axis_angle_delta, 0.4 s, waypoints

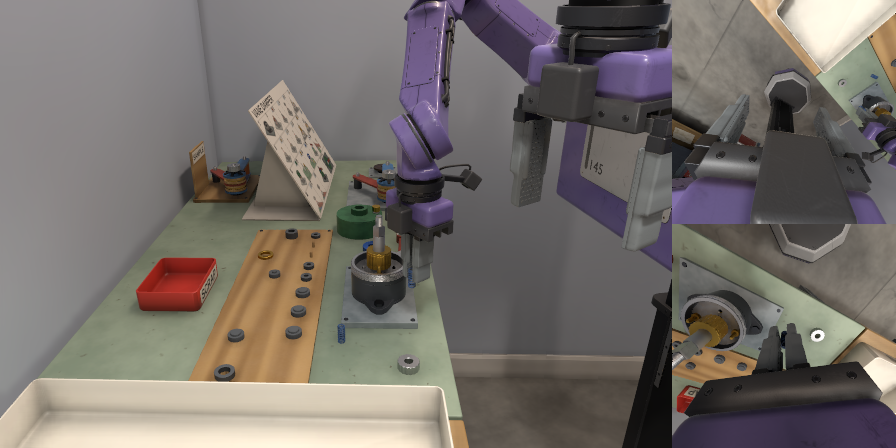R 407 -45 103, -1 -1 -100, -44 90 -1, 11. L 374 282 333, 0 1 -100, 38 -92 0, 94. Base. Camera 616 648 500, -11 -91 -41, -99 14 -3

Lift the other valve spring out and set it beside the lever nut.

right position: -0.8 3.1 -8.2; rotation: 0.08 -0.05 -1.00 11.2; gripper: 0.0
left position: 0.0 0.0 0.0; rotation: -0.96 0.26 -0.06 0.1
base: 0.0 0.0 0.0
